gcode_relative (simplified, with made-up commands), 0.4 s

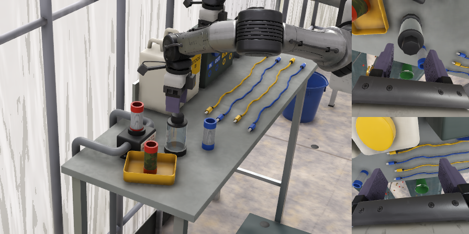R 514 59 228, 0 0 -100, 0 -100 0, 94. L 444 422 163, 0 0 -100, 18 -98 0, 56. Camera -204 1739 948, 38 -78 -49, -88 -47 5

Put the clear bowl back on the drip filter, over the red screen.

T2 G91 G1 X-4.5 Y-2.6 Z-2.6
